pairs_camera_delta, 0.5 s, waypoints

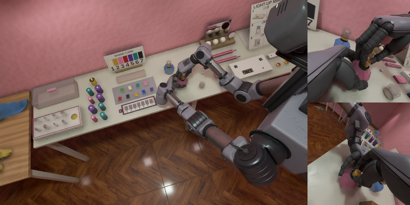R 188 -163 1243, -1 46 89, -95 26 -14, 17, tips 13 31 124, 22 63 124, 5 63 125, -11 40 60, -27 38 55. L 190 -143 1287, 87 -9 48, 32 84 -44, 61, tips 15 -8 124, 24 -85 126, 5 -84 125, -12 -43 55, -28 -40 51. Base. Camera 1148, -9 -43 -90

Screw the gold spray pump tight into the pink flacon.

R: position x=-1 y=+0 z=+0 rotation rx=+0.4 ry=+2.1 rz=+5.0 grip=+3 thumb thumb_x=+1 thumb_y=-2 thumb_z=+0 index index_x=+0 index_y=+2 index_z=+0 middle middle_x=+0 middle_y=+1 middle_z=+0 ring ring_x=+0 ring_y=+0 ring_z=+0 little little_x=+0 little_y=+0 little_z=+1 | L: position x=+0 y=+0 z=+0 rotation rx=+0.0 ry=-0.1 rz=-0.1 grip=-15 thumb thumb_x=+2 thumb_y=-23 thumb_z=-3 index index_x=+1 index_y=+9 index_z=+0 middle middle_x=-2 middle_y=+11 middle_z=-2 ring ring_x=+0 ring_y=+0 ring_z=+0 little little_x=+0 little_y=+0 little_z=+0 | base forward=+0 left=+0 turn_left=+0.0
